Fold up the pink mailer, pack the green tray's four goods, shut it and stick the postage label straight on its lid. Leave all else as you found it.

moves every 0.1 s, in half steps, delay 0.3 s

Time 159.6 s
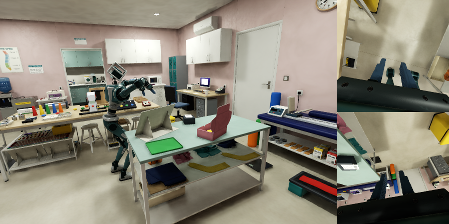C514 R454560753557577529454500589030e424522661 L406581849515599508546500411036e332535880

hold
hold
hold
hold
hold
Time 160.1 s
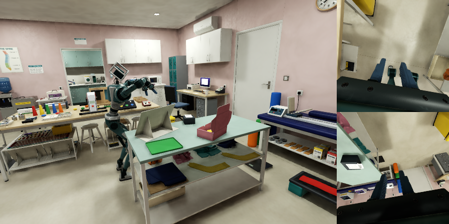C514 R458560750558577527458500591030e424522660 L415581848516598507542500409036e342535882

B502500500
B506500500
B512500500
B518500500
B524500499
B529500499
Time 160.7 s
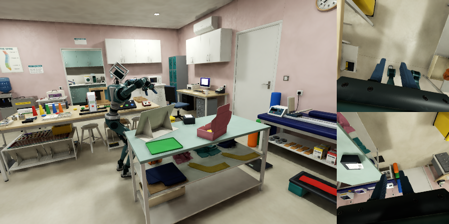C514 R459560750559576527458500591030e425522660 L415581848516598507542500409036e342535882

B534500499
B539500499
B543501499
B547501499
B552500499
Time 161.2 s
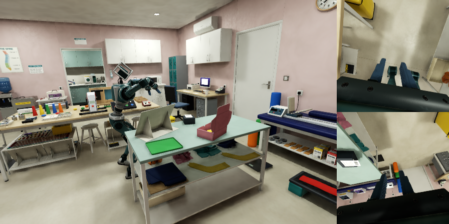C514 R471560755559576527458500591030e437522665 L428581854516598507542500409036e355535887

B557500499
B560500499
B562501499
B565501499
B568500499
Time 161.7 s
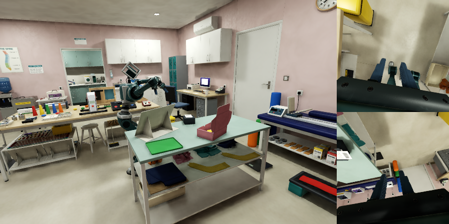C514 R495560766559576527459500591030e460522676 L452581864516598507541500409036e379535899

B572500498
B573500498
B574500498
B575500499
B575501499
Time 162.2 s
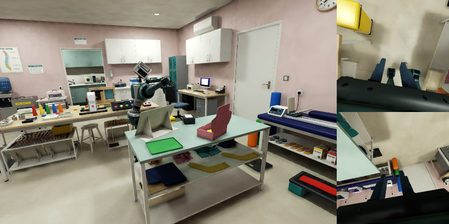C514 R527560780559576526459500591030e492522690 L485581879516598507541500409036e412535913

B576501498
B575501498
B575500498
B574500499
B572500499
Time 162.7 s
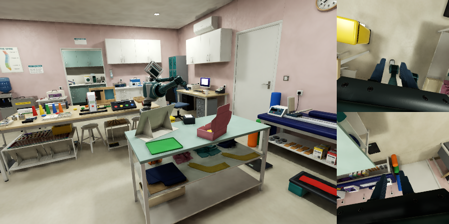C514 R564560796559577526460500591030e528522707 L522581895516598507540500408036e449535930

B570501499
B568501498
B564500498
B562500499
B560500499
